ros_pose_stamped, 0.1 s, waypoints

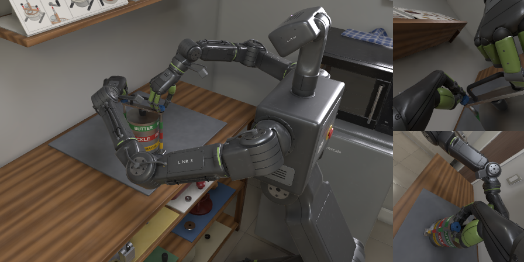R 505 -16 219, 17 -5 -98, 32 95 1, 21, tips 15 29 124, 24 65 125, 6 65 125, -10 40 62, -21 39 56. L 655 15 225, 28 -51 -81, -40 71 -58, 0, tips 15 -47 122, 25 -50 126, 6 -51 126, -10 -41 62, -21 -40 56. Base. Camera -190 975 933, 40 -73 -56, -86 -51 5
right_pose: {position: {x: 0.5048, y: -0.0159, z: 0.2187}, orientation: {x: 0.162, y: 0.983, z: -0.011, w: 0.089}}
right_gripper: {position: 0.0207}
right_thumb: {thumb_x: 0.0152, thumb_y: 0.0295, thumb_z: 0.1240}
right_index: {index_x: 0.0241, index_y: 0.0650, index_z: 0.1247}
right_middle: {middle_x: 0.0063, middle_y: 0.0653, middle_z: 0.1250}
right_ring: {ring_x: -0.0097, ring_y: 0.0397, ring_z: 0.0620}
right_little: {little_x: -0.0211, little_y: 0.0393, little_z: 0.0561}
left_pose: {position: {x: 0.6550, y: 0.0145, z: 0.2248}, orientation: {x: -0.240, y: 0.922, z: -0.295, w: 0.077}}
left_gripper: {position: 0.0000}
left_thumb: {thumb_x: 0.0152, thumb_y: -0.0474, thumb_z: 0.1221}
left_index: {index_x: 0.0251, index_y: -0.0503, index_z: 0.1258}
left_middle: {middle_x: 0.0058, middle_y: -0.0512, middle_z: 0.1259}
left_ring: {ring_x: -0.0097, ring_y: -0.0414, ring_z: 0.0621}
left_little: {little_x: -0.0211, little_y: -0.0399, little_z: 0.0562}
base: {forward: 0.0000, left: 0.0000, turn_left: 0.000}

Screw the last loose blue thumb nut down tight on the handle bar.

right_pose: {position: {x: 0.5048, y: -0.0166, z: 0.2185}, orientation: {x: 0.161, y: 0.983, z: -0.011, w: 0.088}}
right_gripper: {position: 0.0275}
right_thumb: {thumb_x: 0.0151, thumb_y: 0.0260, thumb_z: 0.1240}
right_index: {index_x: 0.0239, index_y: 0.0683, index_z: 0.1247}
right_middle: {middle_x: 0.0063, middle_y: 0.0686, middle_z: 0.1249}
right_ring: {ring_x: -0.0097, ring_y: 0.0398, ring_z: 0.0624}
right_little: {little_x: -0.0207, little_y: 0.0393, little_z: 0.0566}
left_pose: {position: {x: 0.6555, y: 0.0145, z: 0.2191}, orientation: {x: -0.239, y: 0.923, z: -0.293, w: 0.074}}
left_thumb: {thumb_x: 0.0157, thumb_y: -0.0481, thumb_z: 0.1220}
left_index: {index_x: 0.0230, index_y: -0.0450, index_z: 0.1242}
left_middle: {middle_x: 0.0063, middle_y: -0.0451, middle_z: 0.1236}
left_ring: {ring_x: -0.0098, ring_y: -0.0414, ring_z: 0.0613}
left_little: {little_x: -0.0215, little_y: -0.0399, little_z: 0.0553}
